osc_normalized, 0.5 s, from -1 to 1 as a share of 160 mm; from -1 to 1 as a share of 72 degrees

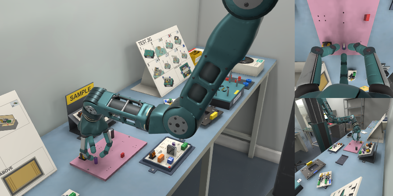R 514 109 52, 0 0 -100, -95 32 0, 26, tips 0 -21 152, 19 11 153, -18 10 153. Base. Camera -229 600 692, 63 -63 -44, -71 -71 0

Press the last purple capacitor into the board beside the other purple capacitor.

[0.000, 0.002, -0.083, 0.000, 0.000, 0.007, 0.92, 0.000, 0.052, 0.000, -0.048, -0.029, -0.003, 0.052, -0.028, -0.003, 0.000, 0.000, 0.000]
